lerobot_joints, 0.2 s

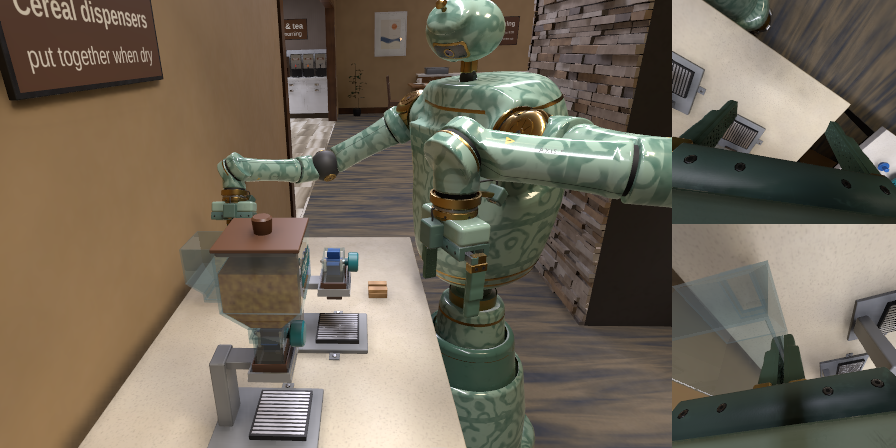R joints 60 26 -40 66 96 -103 -15, 614 -201 896, 14 37 -92, -93 36 1, 3. L joints 33 93 -20 131 134 -114 78, 325 390 1038, 0 0 -100, 0 100 0, 110. Torso joints 329. Base. Camera 647 899 1375, -26 -89 -37, -96 29 -3
{"right_j1.pos": 60.3, "right_j2.pos": 25.9, "right_j3.pos": -39.8, "right_j4.pos": 66.3, "right_j5.pos": 96.0, "right_j6.pos": -102.9, "right_j7.pos": -14.6, "right_grip.pos": 3, "left_j1.pos": 33.4, "left_j2.pos": 93.3, "left_j3.pos": -19.5, "left_j4.pos": 131.3, "left_j5.pos": 134.4, "left_j6.pos": -114.1, "left_j7.pos": 77.9, "left_grip.pos": 100, "t1.pos": 329.4, "forward.pos": 0.0, "left.pos": 0.0, "turn_left.pos": 0.0}

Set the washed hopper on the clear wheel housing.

{"right_j1.pos": 61.7, "right_j2.pos": 27.9, "right_j3.pos": -41.0, "right_j4.pos": 74.3, "right_j5.pos": 100.2, "right_j6.pos": -107.6, "right_j7.pos": -5.9, "right_grip.pos": 0, "left_j1.pos": 33.4, "left_j2.pos": 93.6, "left_j3.pos": -19.7, "left_j4.pos": 131.4, "left_j5.pos": 134.2, "left_j6.pos": -113.6, "left_j7.pos": 77.5, "left_grip.pos": 100, "t1.pos": 329.6, "forward.pos": 0.1, "left.pos": 0.0, "turn_left.pos": 0.0}
